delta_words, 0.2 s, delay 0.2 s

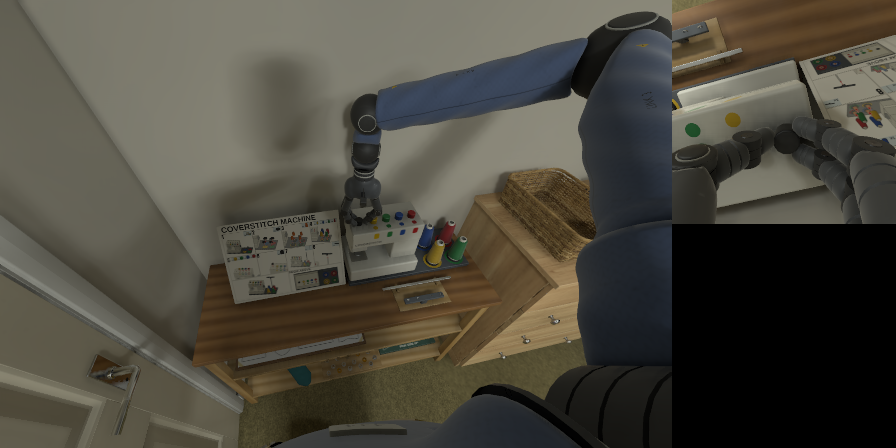R 80 603 616, 0 100 0, -99 0 12, 16, tips 0 -20 176, 15 18 178, -15 19 178. Base. Camera 877, 0 71 70, 100 0 0

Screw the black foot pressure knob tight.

R left 2 near 2 cw 45 close 15t500509497i500495498m500492497 B500500500
